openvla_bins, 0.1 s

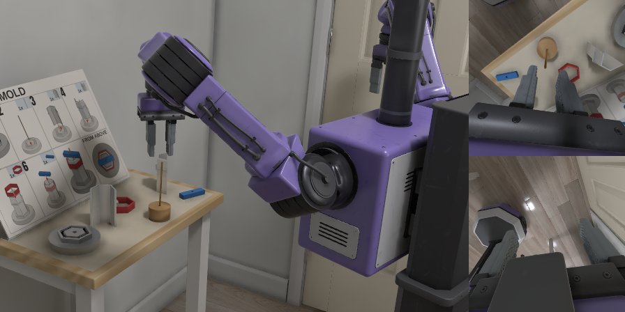R 437 -203 1918, -6 94 34, 70 -20 69, 94. L -162 -15 1439, -6 94 34, -95 5 -29, 30. Base. Camera 648, 6 -94 -34

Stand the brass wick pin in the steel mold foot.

128 128 128 128 128 128 255 128 129 128 128 128 128 82 128 128 128
